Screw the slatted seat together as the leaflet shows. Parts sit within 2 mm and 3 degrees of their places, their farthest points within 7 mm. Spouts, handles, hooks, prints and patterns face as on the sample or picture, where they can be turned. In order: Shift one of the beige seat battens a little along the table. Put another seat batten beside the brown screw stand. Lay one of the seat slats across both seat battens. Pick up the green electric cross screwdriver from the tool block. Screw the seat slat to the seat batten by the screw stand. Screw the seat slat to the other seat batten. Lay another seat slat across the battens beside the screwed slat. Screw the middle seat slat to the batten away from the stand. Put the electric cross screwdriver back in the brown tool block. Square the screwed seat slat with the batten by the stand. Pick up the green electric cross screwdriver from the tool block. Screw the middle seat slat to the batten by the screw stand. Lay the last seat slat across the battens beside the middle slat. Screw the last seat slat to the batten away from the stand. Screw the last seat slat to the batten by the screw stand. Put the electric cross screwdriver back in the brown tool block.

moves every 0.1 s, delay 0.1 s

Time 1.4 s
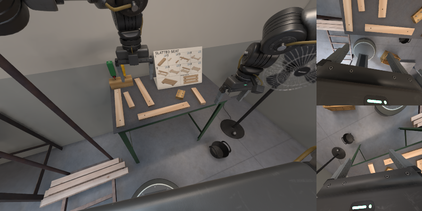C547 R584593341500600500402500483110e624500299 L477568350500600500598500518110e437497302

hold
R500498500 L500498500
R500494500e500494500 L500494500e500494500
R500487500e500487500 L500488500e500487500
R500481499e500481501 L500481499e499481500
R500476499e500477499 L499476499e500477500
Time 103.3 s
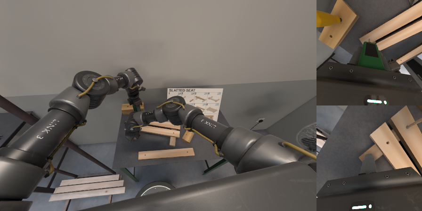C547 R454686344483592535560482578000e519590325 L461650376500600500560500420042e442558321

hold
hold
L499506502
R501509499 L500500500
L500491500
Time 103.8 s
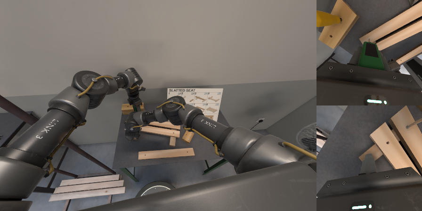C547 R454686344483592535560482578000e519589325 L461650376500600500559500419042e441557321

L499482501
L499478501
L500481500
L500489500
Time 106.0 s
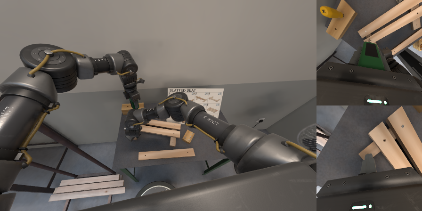C548 R458680340485594532559483579000e522586326 L462626364500600501558501419042e428539319

R539494464490500495500 L503467469e484467490
R541494462489500495500 L503476478e491475492
R541489462489500494500 L502484485e495484495
R537480464488500494500e514478512 L500492492e499491497
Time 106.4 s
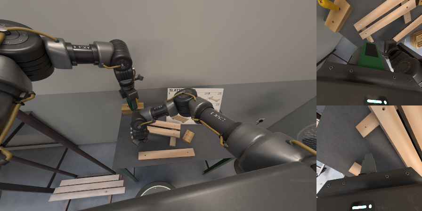C548 R475675324491598517558491581000e533584332 L463613353500600500558500419042e419525314

R534474467488500494500e507463514
R529471472490500494500e504459513 L499500499500500500500
R523472478491500495500e503461510
R516478484493500496500e501472506
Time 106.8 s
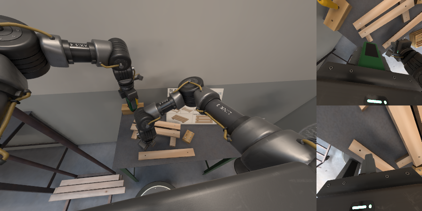C548 R486665313498600504558498581000e536570337 L463613352500600500558500419042e419524314

R511485490e503483504
R506493495498500499500
R502497498
hold
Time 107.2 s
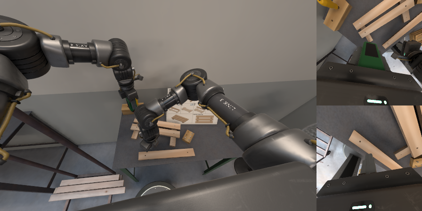C548 R489661311499600500558500581000e537566338 L463613352500600500558500419042e419524314

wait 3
L501498499
L502497498
hold
hold
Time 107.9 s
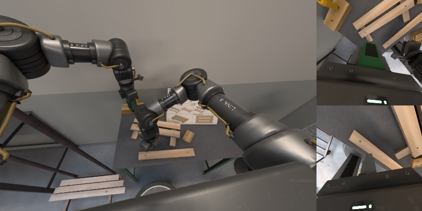C548 R489661311499600500558500581000e537566338 L463613352500600500558500419042e419524314

hold
B500500498
B501500489
B502500475
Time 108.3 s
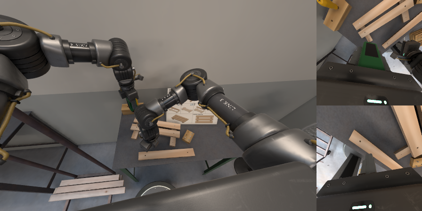C547 R489661311499600500558500582000e536566338 L463613352500600500558500419042e419524314

L502499500 B504500460
R503500501 L504499501 B505500447
B506500437
B506500432
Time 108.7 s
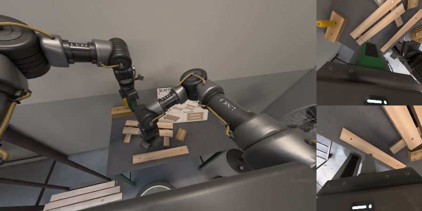C547 R489661311500600500558500581000e534566339 L464613352500600500558500419042e417524312

R501500499 B506500428
B506500427
B506500430
B506500437
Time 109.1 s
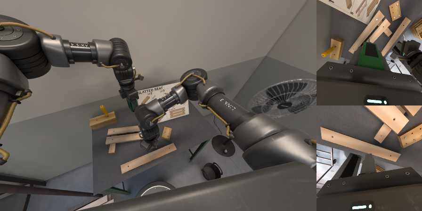C548 R489661311499600500558500581000e537566338 L464613352500600500558500419042e419524314

B505500446
B504500456
B503500469
R499499499500500499500 L498498498 B502500484
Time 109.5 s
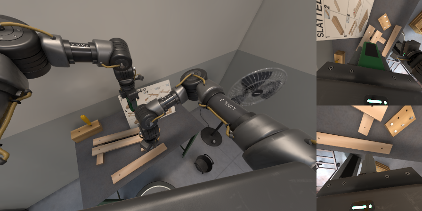C548 R489661311499600500558500581000e535566338 L464613352500600500558500419042e418524312

R498499499
L497499499
R498500499
hold
